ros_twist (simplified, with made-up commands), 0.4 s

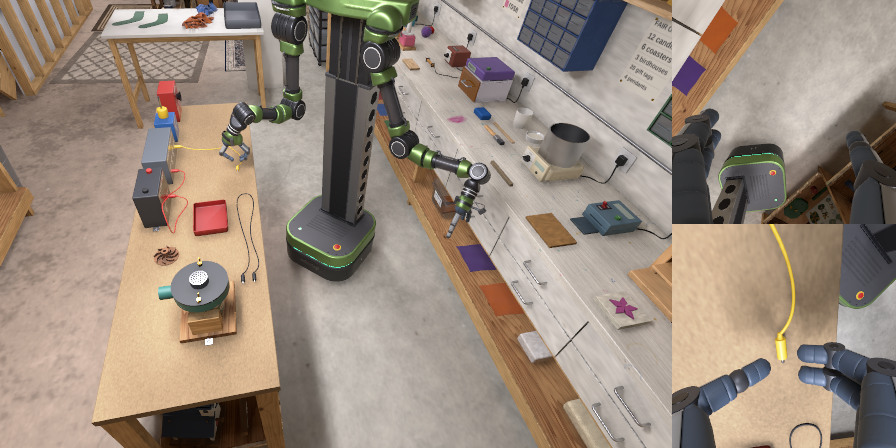R 455 -261 886, 2 9 -100, -68 73 5, 24, tips 0 -21 130, 12 20 130, -12 20 131. L 226 740 848, 8 6 -100, 99 -15 7, 126, tips 0 75 145, 12 -74 147, -12 -74 147. Base. Camera 1495 877 1972, -62 -35 -70, -53 84 5

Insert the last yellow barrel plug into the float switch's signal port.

right_twist: {linear: {x: 0.003, y: -0.001, z: -0.093}, angular: {x: -0.01, y: -0.01, z: -0.02}}
right_gripper: {position: 0.024}
right_thumb: {thumb_x: 0.000, thumb_y: 0.000, thumb_z: 0.000}
right_index: {index_x: 0.000, index_y: 0.000, index_z: 0.000}
right_middle: {middle_x: 0.000, middle_y: 0.000, middle_z: 0.000}
left_twist: {linear: {x: 0.000, y: 0.000, z: 0.000}, angular: {x: 0.00, y: 0.00, z: 0.00}}
left_gripper: {position: 0.126}
left_thumb: {thumb_x: 0.000, thumb_y: 0.000, thumb_z: 0.000}
left_index: {index_x: 0.000, index_y: 0.000, index_z: 0.000}
left_middle: {middle_x: 0.000, middle_y: 0.000, middle_z: 0.000}
cmd_vel: {linear: {x: 0.000, y: 0.000}, angular: {z: 0.000}}
